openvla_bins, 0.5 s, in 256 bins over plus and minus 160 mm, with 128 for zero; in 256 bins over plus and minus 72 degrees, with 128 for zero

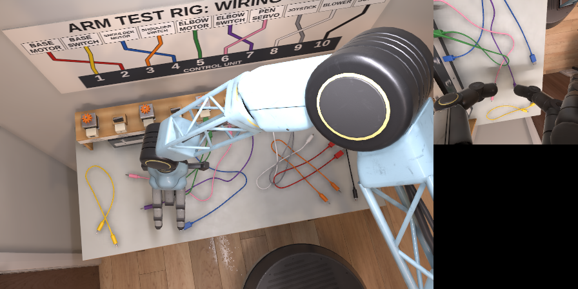R -125 106 1018, -2 36 93, -2 93 -36, 30, tips 0 -28 158, 30 125 157, 0 25 160, -30 125 157. Base. Camera 1157, 0 -30 -96

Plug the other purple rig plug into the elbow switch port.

73 175 154 129 124 106 50 128 128 128 128 128 128 128 128 128 128 128 128 128 128 128
